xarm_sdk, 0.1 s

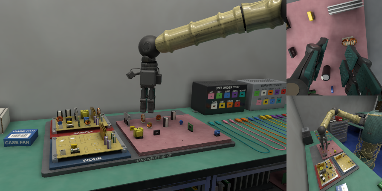R 864 -275 104, 0 1 -100, 73 -68 0, 34. Camera 144 251 359, 80 -56 -23, -57 -82 3
arm.set_servo_cartesian([863.6, -275.4, 103.6, -179.9, -0.3, 47.1])
arm.set_gripper_position(260)

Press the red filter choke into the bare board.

arm.set_servo_cartesian([873.4, -332.0, 102.4, -180.1, -0.2, 64.0])
